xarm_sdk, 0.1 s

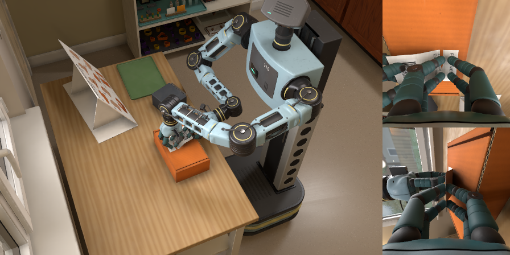R 434 8 109, 96 7 -26, -26 -2 -97, 0, tips 19 -6 130, 19 5 130, -19 6 130, -19 -6 130. L 509 13 92, 0 0 -100, 100 7 0, 3, tips 19 10 131, 19 -9 131, -19 -10 131, -19 10 131. Base. Camera 868 1011 1477, -26 -58 -77, -92 39 1
right.set_servo_cartesian([434.0, 8.2, 109.5, -104.8, -0.2, -86.0])
right.set_gripper_position(0)
right.move_thumb(18.5, -6.0, 130.4)
right.move_index(18.6, 5.3, 130.5)
right.move_middle(-18.6, 5.9, 130.0)
right.move_ring(-18.6, -5.7, 130.1)
left.set_servo_cartesian([509.4, 13.1, 91.7, 180.0, 0.2, 93.9])
left.set_gripper_position(22)
left.move_thumb(18.6, 9.7, 131.0)
left.move_index(18.6, -9.4, 131.2)
left.move_middle(-18.6, -9.6, 131.0)
left.move_ring(-18.6, 10.1, 131.0)
base.move(0.0, 0.0, 0.0)

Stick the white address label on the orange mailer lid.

right.set_servo_cartesian([433.8, 8.6, 109.5, -104.9, -0.2, -85.9])
right.move_thumb(18.5, 4.1, 125.6)
right.move_index(18.6, -10.6, 121.6)
right.move_middle(-18.6, -7.0, 123.2)
right.move_ring(-18.6, 7.3, 123.3)
left.set_servo_cartesian([509.3, 13.8, 85.7, 180.0, 0.2, 94.0])
left.set_gripper_position(23)
left.move_thumb(18.6, 10.2, 131.0)
left.move_index(18.6, -9.7, 131.4)
left.move_middle(-18.6, -10.5, 131.2)
left.move_ring(-18.6, 10.2, 131.4)
base.move(0.0, 0.1, 0.0)
